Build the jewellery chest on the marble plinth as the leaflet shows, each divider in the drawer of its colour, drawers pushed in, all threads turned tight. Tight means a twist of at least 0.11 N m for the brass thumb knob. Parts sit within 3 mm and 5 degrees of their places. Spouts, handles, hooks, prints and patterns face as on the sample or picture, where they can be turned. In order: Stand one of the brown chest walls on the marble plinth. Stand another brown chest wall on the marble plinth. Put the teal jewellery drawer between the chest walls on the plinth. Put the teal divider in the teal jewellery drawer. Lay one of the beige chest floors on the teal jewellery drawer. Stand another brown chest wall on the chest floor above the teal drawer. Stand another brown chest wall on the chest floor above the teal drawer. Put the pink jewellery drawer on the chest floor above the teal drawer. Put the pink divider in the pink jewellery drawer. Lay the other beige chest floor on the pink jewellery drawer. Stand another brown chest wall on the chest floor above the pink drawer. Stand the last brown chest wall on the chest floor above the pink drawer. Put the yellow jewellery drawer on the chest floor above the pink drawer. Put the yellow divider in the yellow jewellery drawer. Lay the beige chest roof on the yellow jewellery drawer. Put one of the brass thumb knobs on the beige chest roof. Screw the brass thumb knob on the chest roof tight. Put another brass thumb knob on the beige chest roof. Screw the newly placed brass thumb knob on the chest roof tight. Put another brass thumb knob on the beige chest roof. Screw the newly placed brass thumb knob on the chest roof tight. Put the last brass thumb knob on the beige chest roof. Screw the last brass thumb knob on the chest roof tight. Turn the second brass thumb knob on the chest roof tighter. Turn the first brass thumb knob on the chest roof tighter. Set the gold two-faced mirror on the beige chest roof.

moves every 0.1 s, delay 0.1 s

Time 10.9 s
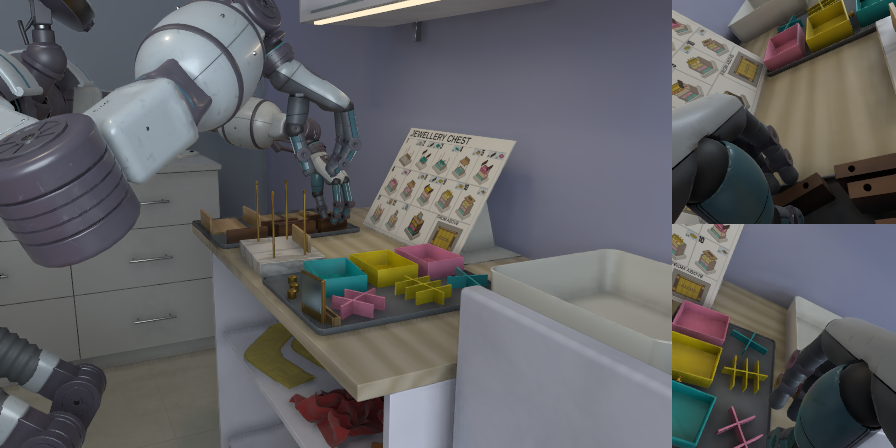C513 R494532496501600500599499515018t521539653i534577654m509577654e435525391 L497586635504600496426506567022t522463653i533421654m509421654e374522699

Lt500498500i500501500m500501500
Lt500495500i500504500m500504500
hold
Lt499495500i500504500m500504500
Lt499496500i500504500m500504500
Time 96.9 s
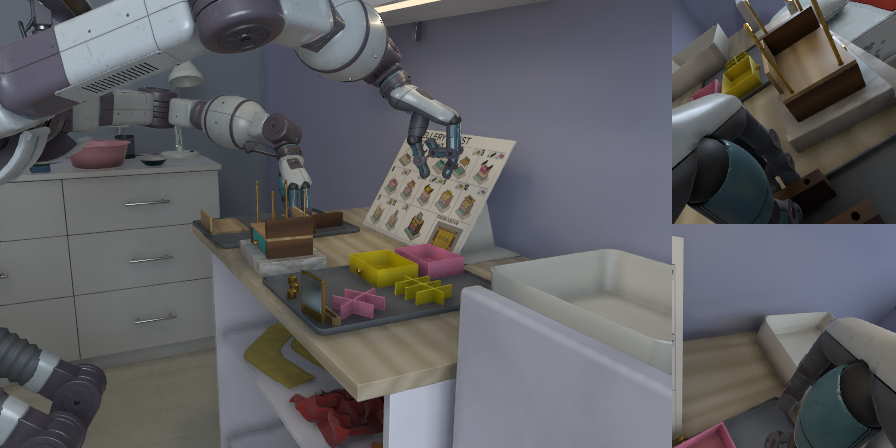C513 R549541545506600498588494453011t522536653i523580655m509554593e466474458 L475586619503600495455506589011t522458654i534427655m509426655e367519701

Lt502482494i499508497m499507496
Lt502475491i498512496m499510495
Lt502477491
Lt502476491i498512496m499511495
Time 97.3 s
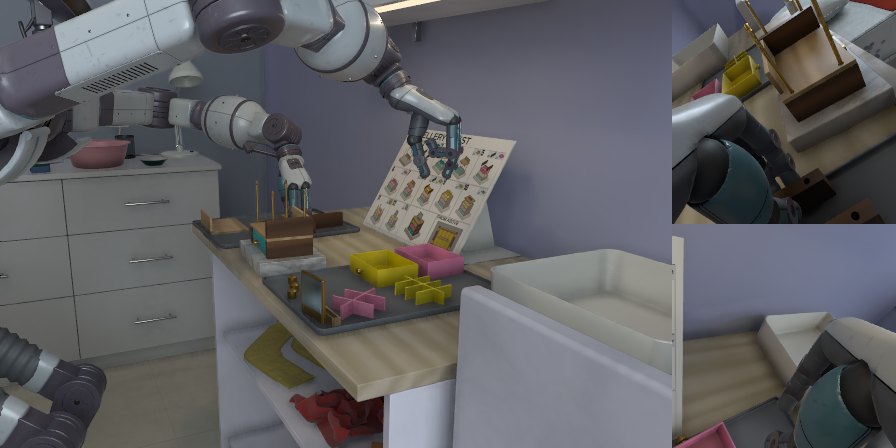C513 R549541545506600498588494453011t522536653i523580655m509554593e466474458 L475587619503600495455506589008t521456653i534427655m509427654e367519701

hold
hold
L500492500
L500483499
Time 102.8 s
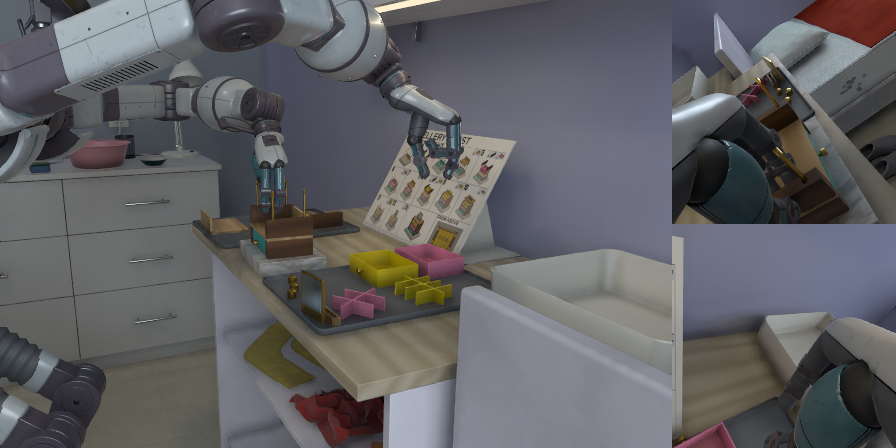C513 R549541545506600498588494453016t521533654i523585656m509554598e466473458 L463569586502600494463506593008t521456653i534427655m509427654e378514698

Rt501466498i507532497m501571543
Rt501477496i507518496m502550520
Rm502528502
Ri502503499m501512499
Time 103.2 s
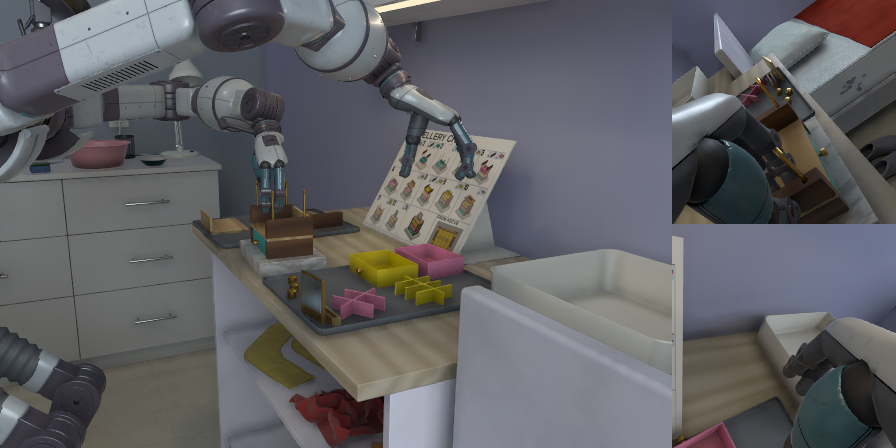C513 R549541545506600498588494453112t522491653i532627654m508618655e466473458 L463569586502600494463506593008t521456653i534427655m509427654e378514698

hold
hold
R501502501500497500500t500507501i500495501m500497500 Lt503484495i498510497m500508497
R502505501500494500500t500511501i500492501m500493500 Lt501495499i499503499m500502499
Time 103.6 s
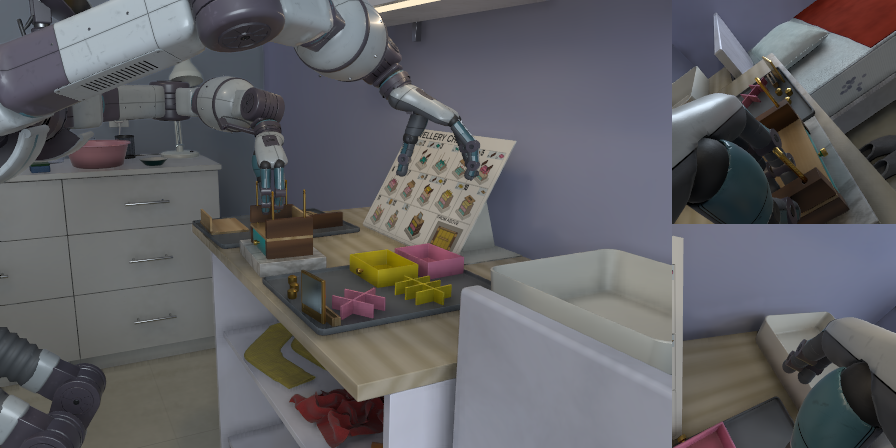C513 R549541545506600498588494453119t522486652i534630654m509630654e466473458 L463569586502600494463506593008t521456653i534427655m509427654e378514698

R504508501500492500500t500512501i500490500m500490500 L500499500t500501500i500499500m499500500
R505509502500491500500t499511500i500490500m500489500 Lm500499500
R505512503500489500500t499511500i500490500m500489500 L500497501i500499500
R506515503500487500500t500511500i500490500m500489500 L500495501t500500499m500499500
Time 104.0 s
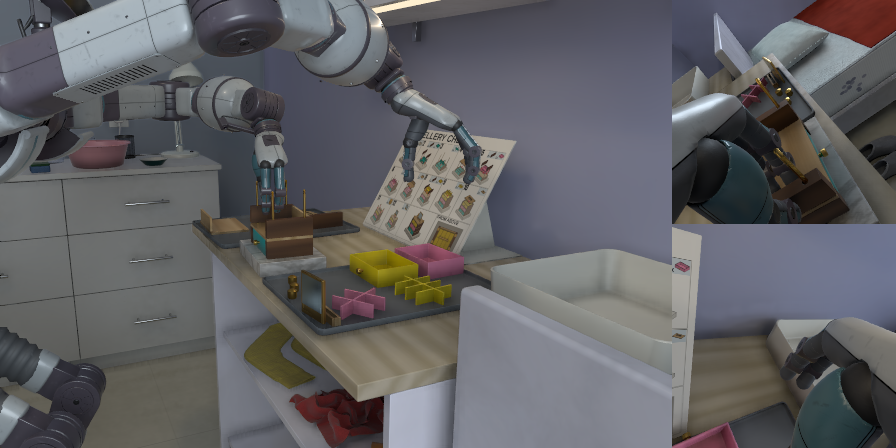C513 R551543546506600498592494462097t522501653i534617654m509619654e467475456 L463569586502600494463506593012t521458653i534426655m509425654e378514698

R507519503501485500500t500511500i500490500m500490500e501510490 L500489500t500503500i500497500m500497500
R508522503501483500500t500511500i500490500m500490500 L500482500t500506500i500495499m500495499
R509525504501481499500t500511500i500490500m500489500 L500471500i499495499
R510527504501480499500t500510500i500489500m500489500 L500464500i499498500m500498500e503486498
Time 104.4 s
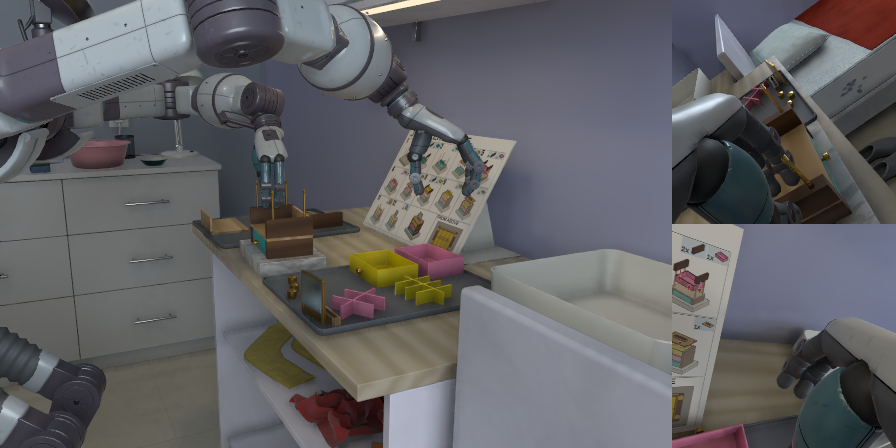C513 R554552548506600499599494485067t521516653i533603655m509603654e467482451 L463563587502600494463506593020t521462653i534421654m509421654e378512698

R510530504501479500500t500509500i500489500m500489500e502521488 L500460499e502485499
R510531504501479500500t500508500i500489500m500489500e502519492 L499460501e501485498
R509529504501480500500t500508500i500489500m500489500 L495466506
R508530504501482500500t500509500i500489500m500490500 L489477513
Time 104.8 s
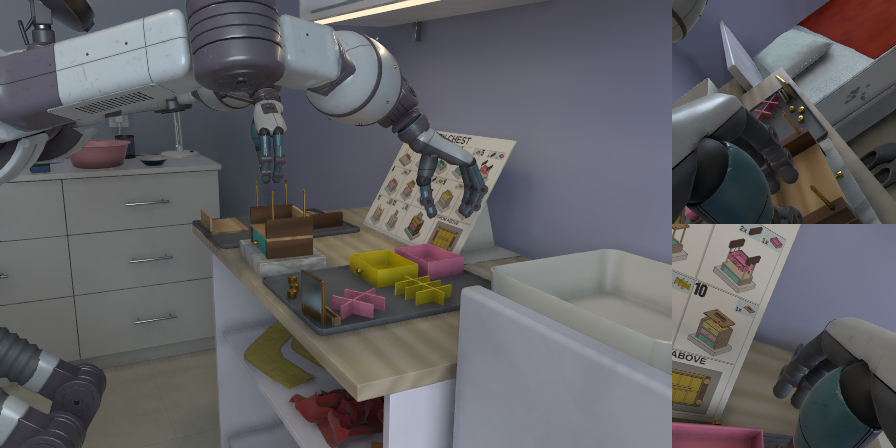C513 R558562549506600501599494511044t521526653i534590655m509591654e468488448 L463549586502600494463506593023t521463653i533420655m509420654e379507698

R508527504501483499500t500509500i500495500 L482488521
R508523503501485499500t500504500i500495500m500495500 L476495528
R506518503501488500500t500503500i500496500m500496500 L468500536
R504515502500490500500t500499500i500499500m501500500e501509500 L462500542
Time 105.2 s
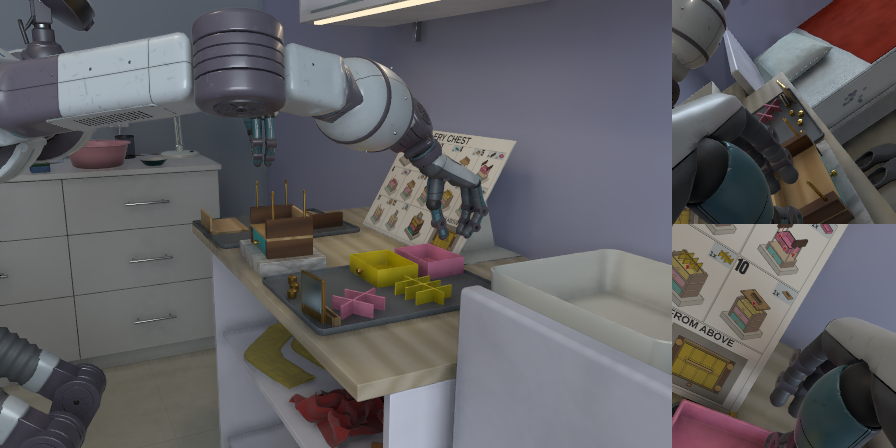C513 R561573551506600502594493534024t521536653i534580655m509580654e469496446 L456542594502600494463507593023t521463653i533420655m509420654e368507701

R503512502500492499500t500505499i500498499m500498499 L460500545
R503510502500493500500t500501500i500499500m500499500 L460500545
R502507501501496500500t500501500m500499500 L460500545
Rt501506498i500497499m500497499 L460500545501500501500
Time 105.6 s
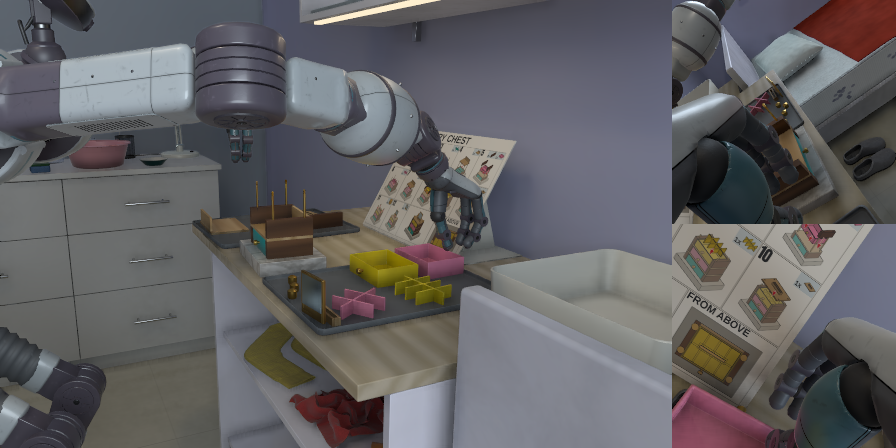C513 R563578552506600503589493546019t521538653i534577654m509578654e470500447 L440542612503600494463507593023t521463653i533420655m509420654e342510704

Rt500501500i500499500m500499500 L460500545
Rt500501500i500499500 L461500544e443508492
Rt500505499i499497499m500498499 L466501540e452510491
Rt500499500i500501500m500501500 L472501533
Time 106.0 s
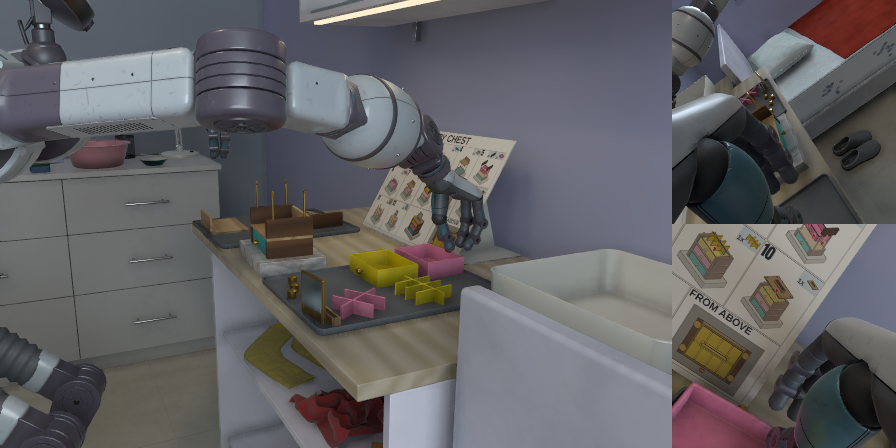C513 R563579552506600504588493547016t522540653i534576654m509577654e470501446 L422542632503600494463506593023t521463653i533420655m509420654e311514701

Rt500497501m500501501 L479500525
L485501517
L493500509
L498500504
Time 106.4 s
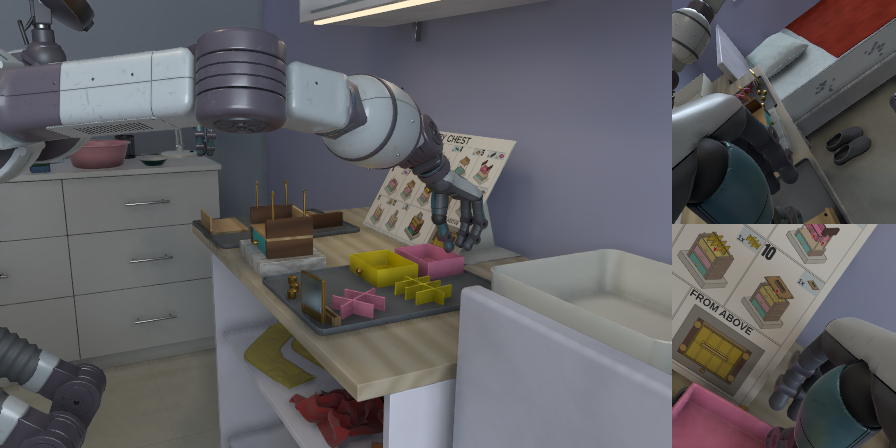C513 R563579552506600504588493547018t522539653i534577654m509577655e470501446 L414542641503600494463506593023t521463653i533420655m509420654e302515699

L500500501
hold
hold
R499502501
R499504501
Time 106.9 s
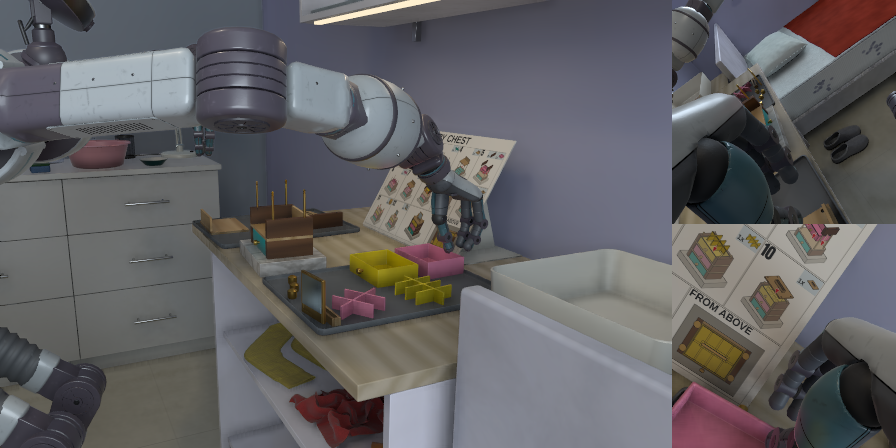C513 R563579552506600504588493547018t522538653i534577654m509577655e470501446 L414542642502600495463506593023t521463653i533420655m509420654e302515698

R499506502499500501500
R499506501
R499507501
R500507500
